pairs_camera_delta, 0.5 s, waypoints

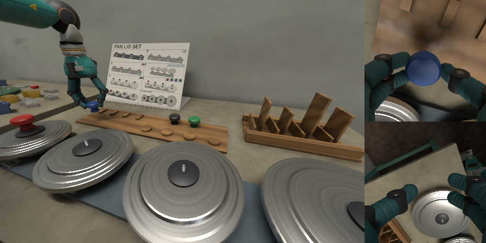R 470 -19 -63, 0 88 48, -64 37 -68, 33, tips 0 -17 145, 12 33 146, -12 33 146. L -309 -64 455, 0 87 49, 100 1 -1, 31, tips 0 24 145, 12 -24 146, -12 -24 147. Base. Head 19 29. Camera 234, 0 -87 -49

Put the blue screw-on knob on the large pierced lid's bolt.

R: position x=+0 y=+0 z=+0 index index_x=+0 index_y=+1 index_z=+0 middle middle_x=+0 middle_y=+0 middle_z=+0 | L: position x=+74 y=-20 z=-85 rotation rx=-0.2 ry=-11.6 rz=-6.9 grip=-15 thumb thumb_x=+0 thumb_y=-22 thumb_z=-9 index index_x=+0 index_y=+18 index_z=-6 middle middle_x=+0 middle_y=+19 middle_z=-6 | base forward=+0 left=+0 turn_left=+0.0 | head pan=-0.1 tilt=-0.1
